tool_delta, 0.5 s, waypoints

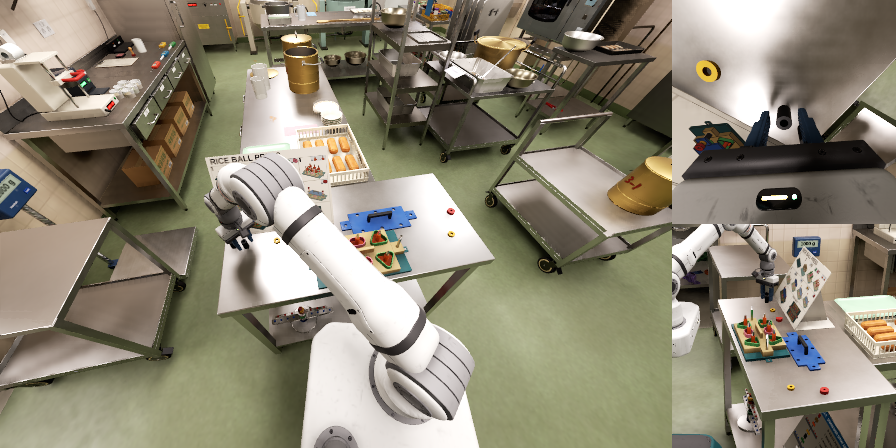R -339 708 475, 0 100 0, -66 0 -76, 40. Camera 735, 0 78 62, 100 0 0

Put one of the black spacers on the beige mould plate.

R500500498500500500477
